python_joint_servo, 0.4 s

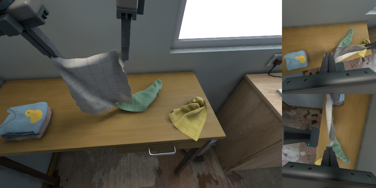R joints 117 17 -96 94 -54 87 -14, 524 15 1165, -14 11 -98, 99 1 -14, 2. L joints 106 54 -75 121 -74 93 -110, 519 222 1165, 20 -21 -96, -3 -98 21, 2. Torso joints 697. Base. Head -5 49. Camera 134 -5 1419, 65 -5 -75, -8 -100 0
right.servo_j([2.048, 0.298, -1.671, 1.638, -0.949, 1.511, -0.253])
right.gripper.move(0.002)
left.servo_j([1.853, 0.937, -1.315, 2.105, -1.292, 1.620, -1.914])
left.gripper.move(0.002)
torso.move(0.697)
base.move(0.000, 0.000, 0.000)
head.move(-0.081, 0.851)

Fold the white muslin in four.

right.servo_j([2.059, 0.316, -1.684, 1.651, -0.941, 1.505, -0.262])
right.gripper.move(0.000)
left.servo_j([1.868, 0.921, -1.330, 2.107, -1.289, 1.609, -1.896])
left.gripper.move(0.000)
base.move(0.000, 0.007, 0.000)
head.move(-0.082, 0.851)
